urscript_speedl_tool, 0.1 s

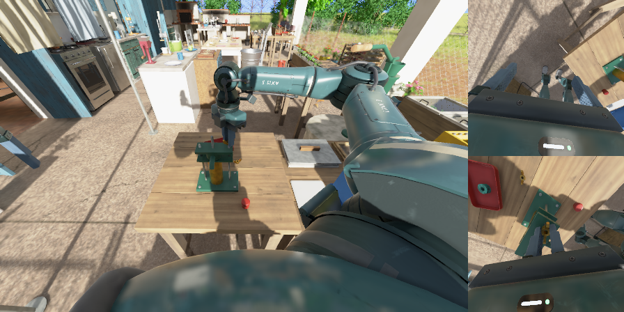R -19 336 432, -1 100 -1, 70 0 -71, 16. L -485 241 201, 0 100 0, 82 0 58, 110. Base. Head -35 43. Camera 570, 0 69 73, 100 0 0

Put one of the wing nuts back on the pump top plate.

speedl(in_tool([0.000, 0.007, 0.026, 0.00, 0.00, 0.00]), a=5) # right
rq_move(254) # right
speedl(in_tool([0.000, 0.000, 0.000, 0.00, 0.00, 0.00]), a=5) # left
rq_move(0) # left
set_base([0.000, 0.000, 0.00])
set_head([0.00, 0.00])
